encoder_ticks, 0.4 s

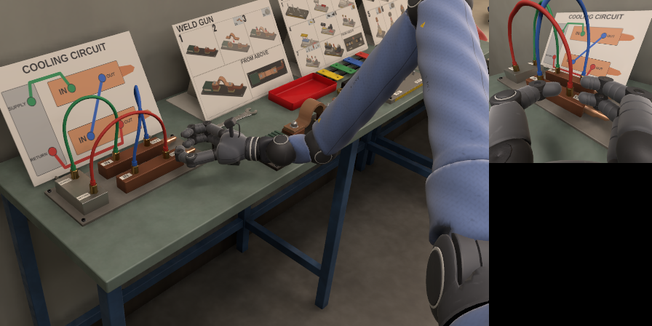R joints -1 116 -63 110 57 -16 -171, 626 -840 93, 98 -13 -13, -13 -99 2, 29, tips 0 -26 159, 15 25 160, -15 25 160. Torso joints 583. Base. Camera 362 337 856, 7 -83 -56, -99 -11 5
2040,3373,1334,3305,2692,1870,101,29,0,-26,159,15,25,160,-15,25,160,583,0,0,2048

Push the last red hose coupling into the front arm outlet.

2068,3477,1245,3397,2762,1877,107,50,0,-37,161,15,35,162,-15,35,162,583,0,0,2048
